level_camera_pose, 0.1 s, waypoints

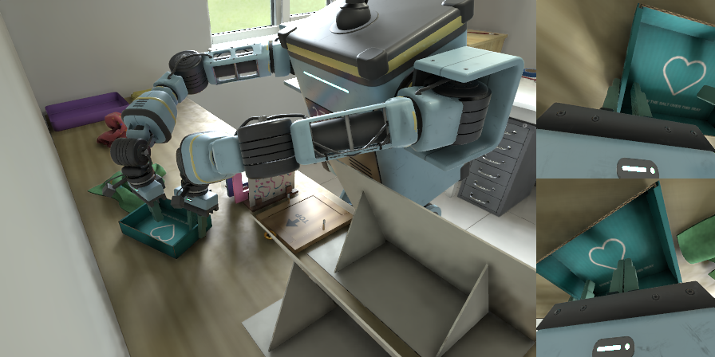R -327 597 760, 10 99 4, -69 4 72, 0. L -212 617 717, -8 99 -13, -85 0 53, 21. Base. Camera 1434, -2 54 84, 100 4 0
R418649440510599504431504572000 L447654429492599487415500553021 B500500500

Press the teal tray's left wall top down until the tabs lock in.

R418652442503600502431501572005 L447654429493599487415500552021
